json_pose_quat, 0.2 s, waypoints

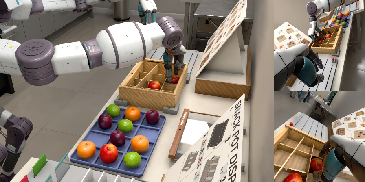R 938 168 870, 0 0 -100, 21 98 0, 34, tips 20 20 153, 24 95 155, 9 54 86. L 746 436 960, 0 0 -100, -71 71 0, 16, tips 22 -40 153, 34 -76 155, 9 -76 154. Base. Camera 1154 -966 1459, -27 82 -50, 95 31 -1
{"right": {"position": [0.938, 0.168, 0.870], "rotation": [0.000, -0.105, -0.994, 0.002], "gripper": 0.034, "thumb": [0.020, 0.020, 0.153], "index": [0.024, 0.095, 0.155], "middle": [0.009, 0.054, 0.086]}, "left": {"position": [0.746, 0.436, 0.960], "rotation": [0.001, 0.381, -0.924, 0.001], "gripper": 0.016, "thumb": [0.022, -0.040, 0.153], "index": [0.034, -0.076, 0.155], "middle": [0.009, -0.076, 0.154]}, "base": [0.000, 0.000, 0.000]}

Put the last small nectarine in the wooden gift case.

{"right": {"position": [0.937, 0.162, 0.899], "gripper": 0.029, "thumb": [0.022, 0.024, 0.153], "index": [0.022, 0.093, 0.154], "middle": [0.009, 0.055, 0.093]}, "left": {"position": [0.745, 0.435, 0.961], "middle": [0.009, -0.077, 0.154]}, "base": [0.001, 0.000, 0.000]}
